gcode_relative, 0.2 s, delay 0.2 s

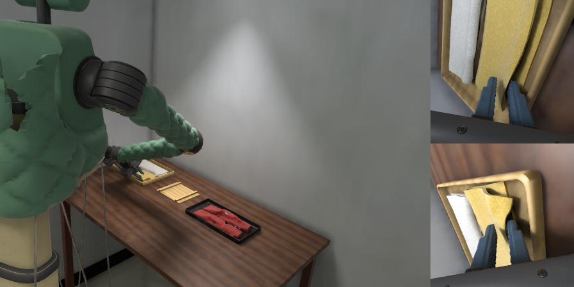R 798 109 40, 63 -21 -74, -70 24 -67, 17. L 853 269 40, 63 -21 -75, -70 25 -67, 17. Base. Camera -816 -844 957, 89 30 -35, 35 -93 9

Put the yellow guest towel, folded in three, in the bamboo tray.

T1 G91 G1 X-9.8 Y2.7 Z11.0
T2 G91 G1 X-9.8 Y2.7 Z12.0
